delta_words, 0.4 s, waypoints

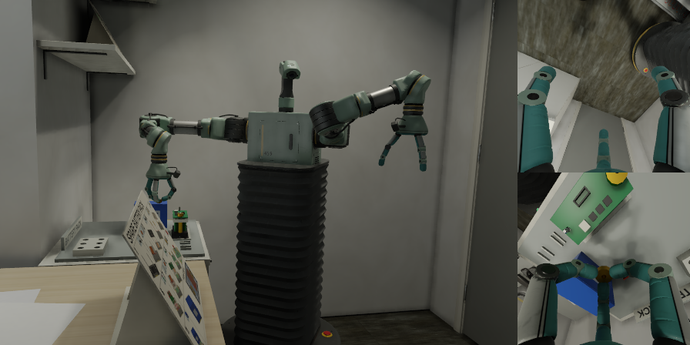R -370 339 1608, -1 100 0, -87 -1 -48, 19, tips 0 -18 131, 16 9 131, -15 8 132. L 471 136 1329, 0 100 0, -93 0 36, 142, tips 0 82 147, 71 -41 147, -71 -41 147. Base. Camera 470, 0 13 99, 100 -3 0

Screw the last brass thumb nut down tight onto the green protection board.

R right 74 away 16 ccw 32 tipright 1 close 15t500507496i489495493m510495493 L right 0 tipaway 0 B500500500
